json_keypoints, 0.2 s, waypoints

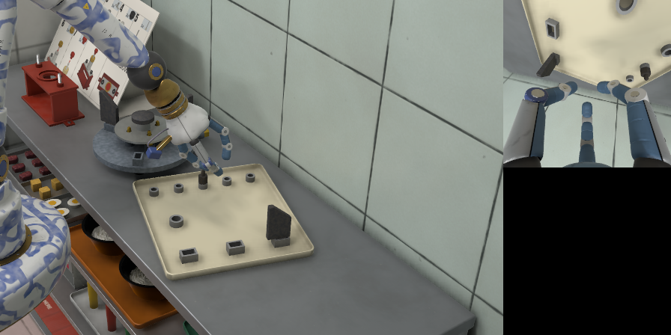R 512 -118 145, 44 -30 -85, 58 81 2, 35, tips 0 -26 146, 22 13 146, -22 13 147. Base. Camera -466 -1195 1040, 60 60 -53, 72 -69 4
{"arm": {"points": [459.4, -82.3, 247.0, 496.1, -140.6, 145.0, 528.2, -96.0, 145.8], "thumb": [0.0, -25.5, 146.5], "index": [22.3, 13.1, 146.2], "middle": [-21.7, 12.5, 146.7]}, "base": [0.0, 0.0, 0.000]}

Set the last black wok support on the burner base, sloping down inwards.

{"arm": {"points": [454.1, -130.1, 237.4, 496.6, -187.3, 137.0, 525.4, -140.8, 137.6], "thumb": [0.0, -25.4, 146.4], "index": [22.4, 13.1, 146.2], "middle": [-21.4, 12.6, 146.0]}, "base": [-0.1, -0.1, 0.000]}
